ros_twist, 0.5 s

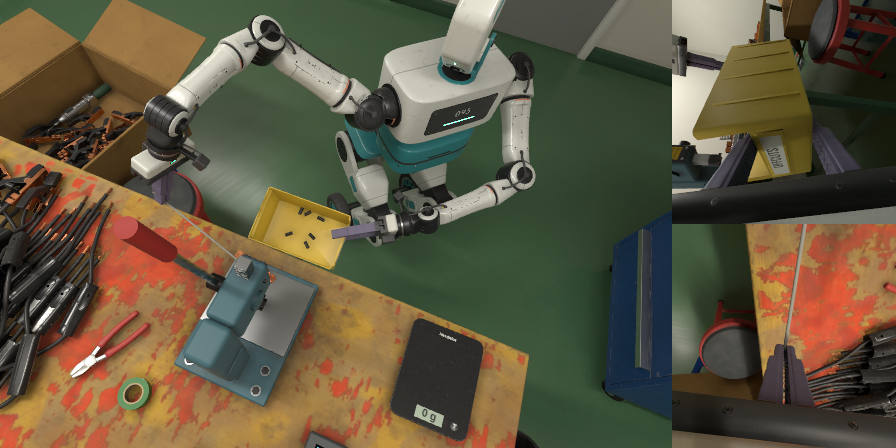R 96 -792 860, -2 -34 -94, 56 -78 27, 4. L 268 -398 691, -25 -95 -18, -24 24 -94, 68. Camera 687 -640 1659, -41 23 -88, 38 92 6

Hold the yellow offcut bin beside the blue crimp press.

right_twist: {linear: {x: -0.010, y: 0.022, z: 0.000}, angular: {x: 0.05, y: 0.01, z: -0.02}}
right_gripper: {position: 0.000}
left_twist: {linear: {x: 0.000, y: 0.000, z: 0.000}, angular: {x: 0.00, y: 0.00, z: 0.00}}
left_gripper: {position: 0.058}
